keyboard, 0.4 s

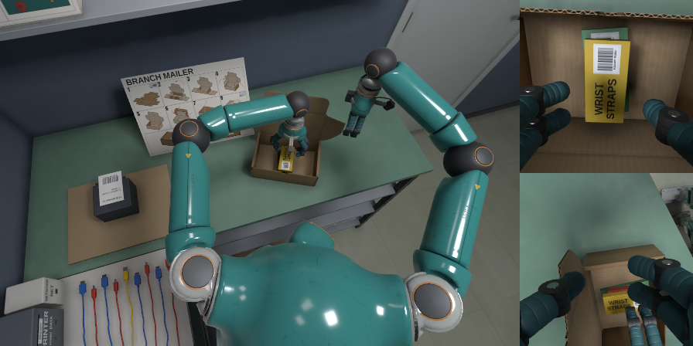R 291 705 532, 0 100 -2, -25 -2 -97, 32, tips 0 -25 145, 12 24 147, -12 24 146. L 112 834 524, 0 100 1, -99 0 17, 56, tips 0 37 146, 12 -36 147, -12 -36 147. Base. Camera 959, 1 89 46, 100 -1 0

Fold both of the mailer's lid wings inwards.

R> a10 f5 w48 q4 L> a77 r62 w11 e32 z7
